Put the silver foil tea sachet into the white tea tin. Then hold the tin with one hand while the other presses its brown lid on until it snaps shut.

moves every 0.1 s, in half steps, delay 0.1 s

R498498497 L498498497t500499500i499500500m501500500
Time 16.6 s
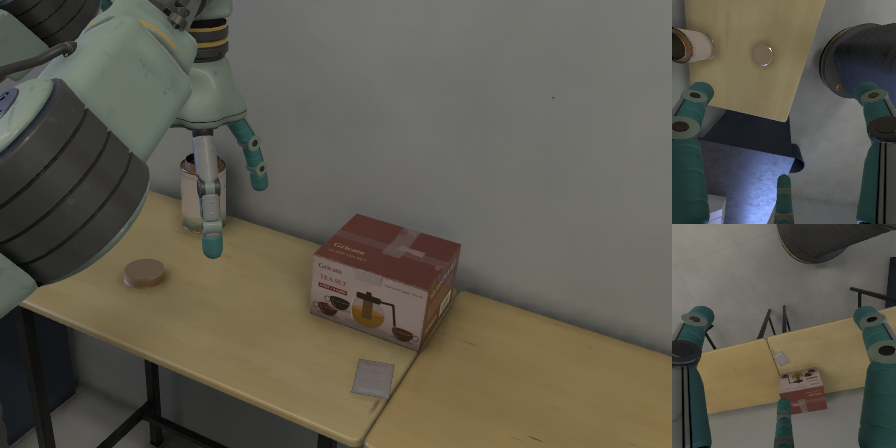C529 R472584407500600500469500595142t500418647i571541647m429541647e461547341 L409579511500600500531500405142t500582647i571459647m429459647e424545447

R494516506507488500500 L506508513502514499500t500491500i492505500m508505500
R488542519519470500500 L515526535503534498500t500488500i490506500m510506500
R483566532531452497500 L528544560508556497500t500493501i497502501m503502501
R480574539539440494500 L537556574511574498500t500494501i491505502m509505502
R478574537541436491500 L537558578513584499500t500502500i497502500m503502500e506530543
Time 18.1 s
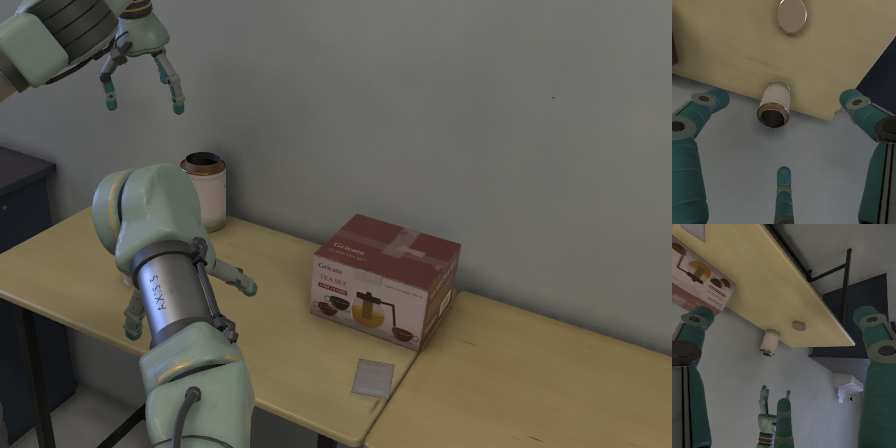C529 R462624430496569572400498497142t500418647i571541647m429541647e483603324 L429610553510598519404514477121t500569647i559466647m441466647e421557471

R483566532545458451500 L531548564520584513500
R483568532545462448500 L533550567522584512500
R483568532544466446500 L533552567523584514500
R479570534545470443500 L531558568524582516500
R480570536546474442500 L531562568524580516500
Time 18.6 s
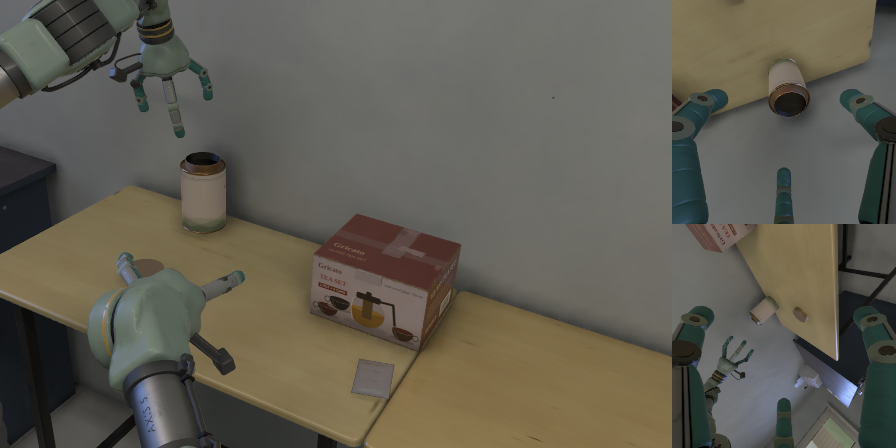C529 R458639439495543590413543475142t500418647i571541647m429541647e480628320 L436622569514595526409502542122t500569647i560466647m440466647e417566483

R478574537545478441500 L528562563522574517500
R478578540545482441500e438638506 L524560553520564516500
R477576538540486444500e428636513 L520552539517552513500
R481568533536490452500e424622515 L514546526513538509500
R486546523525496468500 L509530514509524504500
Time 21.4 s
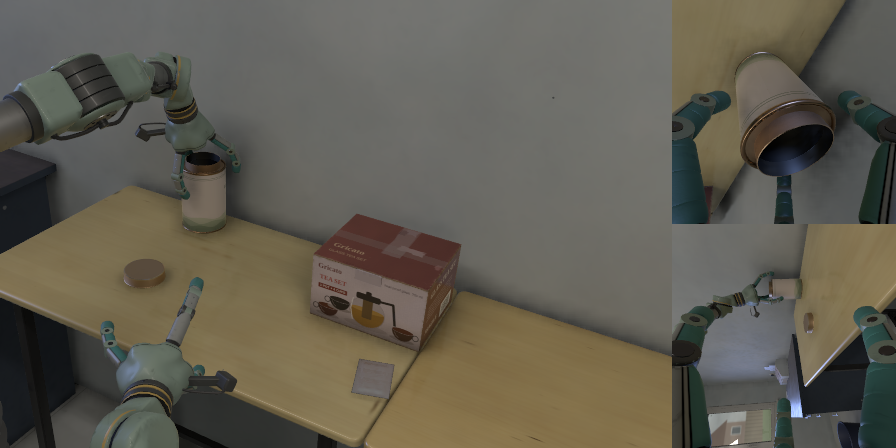C529 R453658450494508599451586490142t500418647i571541647m429541647e462662322 L444660581518593533444482581117t500566646i557467646m442467647e416590495

hold
hold
L498496494t500494500i496503500m504502500
Lt500486500i489507500m511506500
Li489507500m511506500
Li489506500m511506500
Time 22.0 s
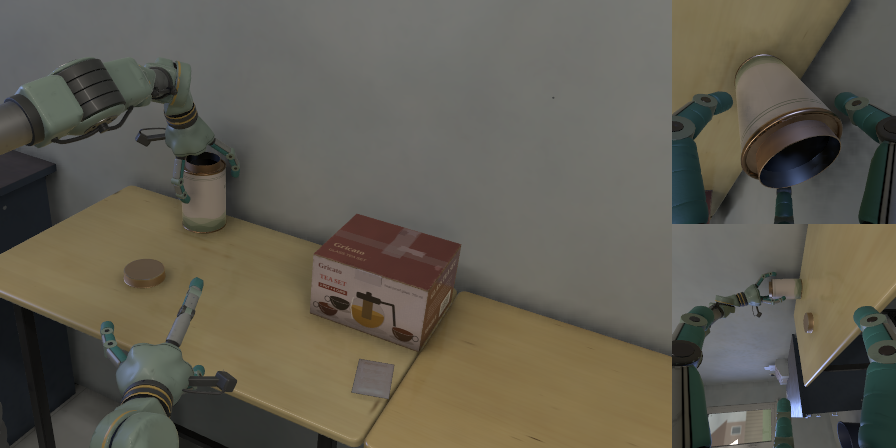C529 R453658450494508599451586490142t500418647i571541647m429541647e462662322 L444661581518593533443482581101t500557646i551471646m449470647e416590495

Li490505500m510506500
Lt500507500i500500501m501500500
Lt500504501i495503500m505503500
Lt500496500i490506499m510505499
Lt500491500i484509498m515509498
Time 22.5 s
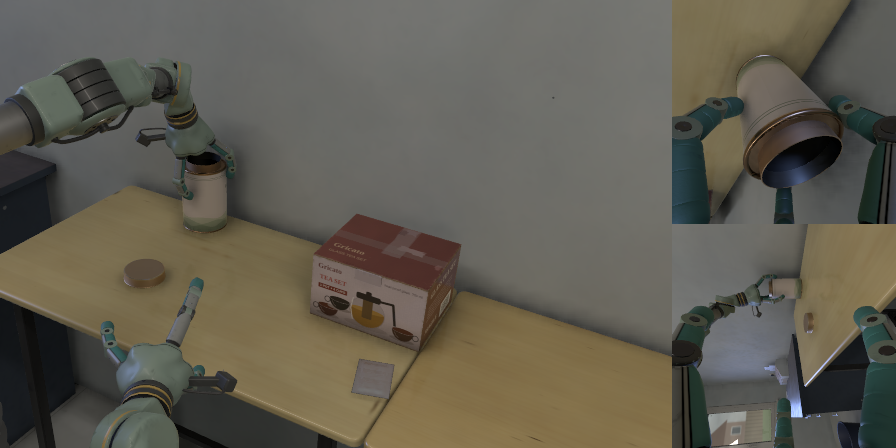C529 R453658450494508599451586490142t500418647i571541647m429541647e462662322 L444661581518593533443482581092t500559647i545475647m455474647e416590495

Lt500491500
hold
hold
Li487507498
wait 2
L497474492
L498452485
L500438455
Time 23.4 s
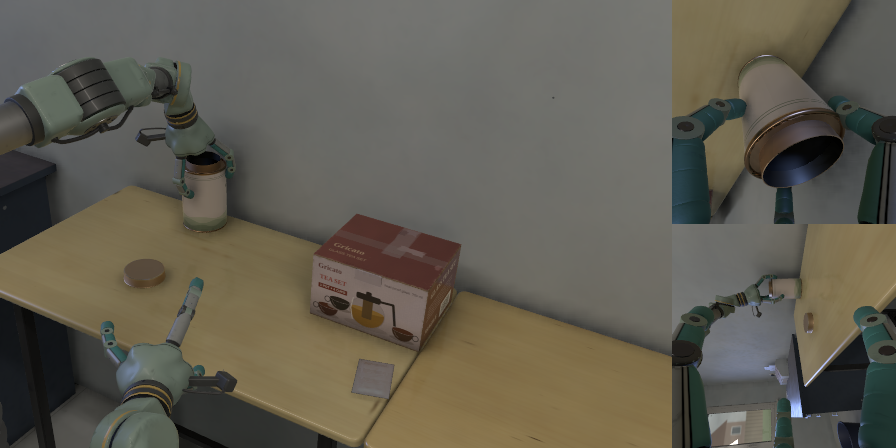C529 R453658450494508599451586490142t500418647i571541647m429541647e462662322 L443659581518593533443482581086t500556647i541477646m457475646e416588494

L500440422i491504499m513508498
L500458391
L499476375
L499492371e538426403
L499498371m513509498e530436405
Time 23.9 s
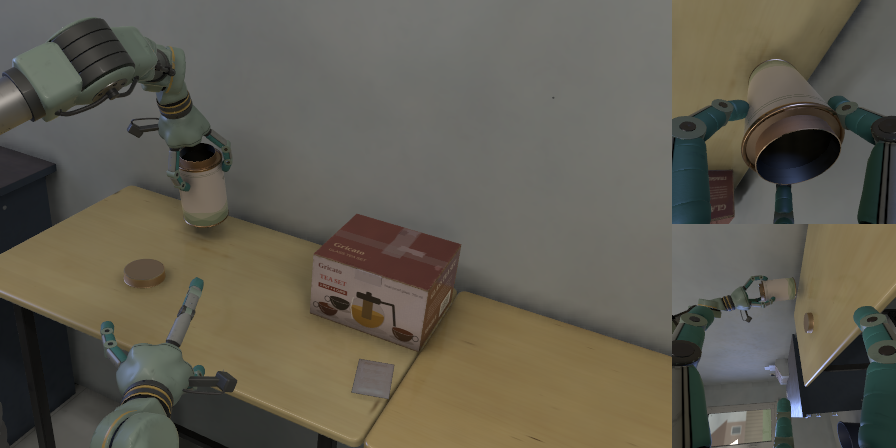C529 R453658450494508599451586490142t500418647i571541647m429541647e462662322 L444650562518592534443482581086t500556647i541477646m457475646e426568474

L497498372
L499498371
L499496371
L501496370m512510498e525472397
L499496371e528484390
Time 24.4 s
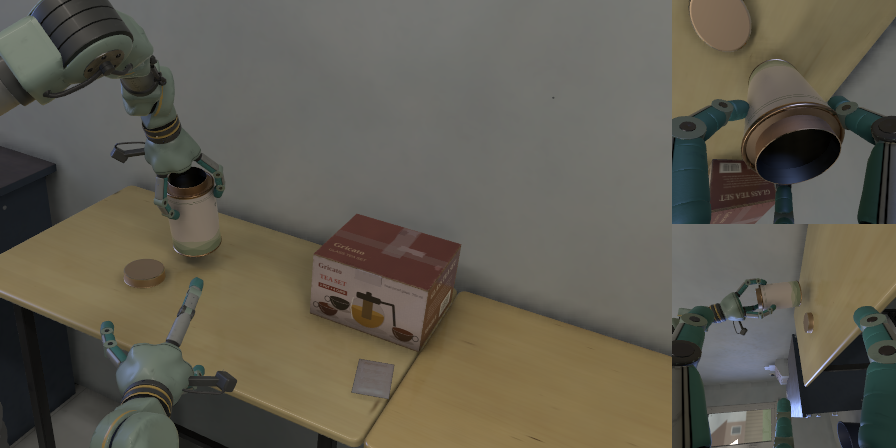C529 R453658450494508599451586490142t500418647i571541647m429541647e462663322 L444650533518592534443482580086t500556647i541477646m457475646e430555452

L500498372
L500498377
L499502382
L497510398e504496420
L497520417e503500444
